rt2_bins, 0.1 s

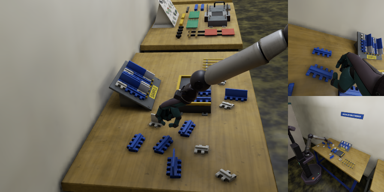R 640 -75 63, 10 19 -98, 89 -46 1, 7, tips 17 31 106, 18 63 108, 6 43 74, -10 40 66, -21 39 60. Base. Camera 471 1023 766, 20 -87 -45, -98 -18 -8

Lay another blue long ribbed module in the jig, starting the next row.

0 130 133 123 128 127 132 236 128 128 128 128 128 128 128 128 128 128 128 128 128 128 128 128 128 128
